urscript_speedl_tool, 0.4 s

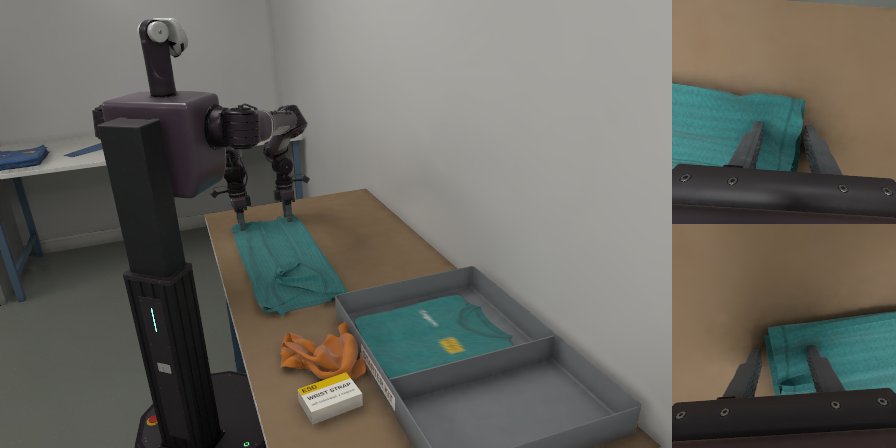R -232 830 1976, 2 100 -8, 31 -8 -95, 50. L -406 830 1909, 3 100 -9, -31 9 95, 44. Base. Camera 1645, -2 40 92, 100 5 0

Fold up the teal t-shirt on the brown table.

speedl(in_tool([0.001, 0.012, 0.001, -0.06, 0.00, 0.00]), a=5) # right
rq_move(188) # right
speedl(in_tool([0.000, -0.011, 0.003, 0.04, 0.00, 0.00]), a=5) # left
rq_move(195) # left
set_base([0.000, 0.000, 0.000])
